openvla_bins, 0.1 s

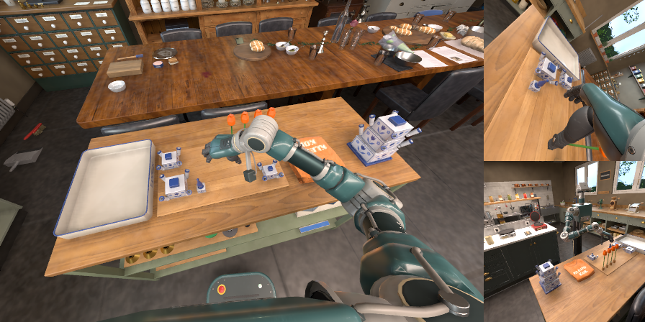R -64 -2 609, -3 30 95, -100 -8 0, 92, tips 15 -7 124, 21 100 125, 4 100 125, -13 101 122, -28 99 105. Base. Camera 642, 0 -59 -81

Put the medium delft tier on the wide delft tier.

110 133 127 128 123 121 245 128 128 128 128 128 128 128 128 128 128 128 128 128 128 128 128 128 128
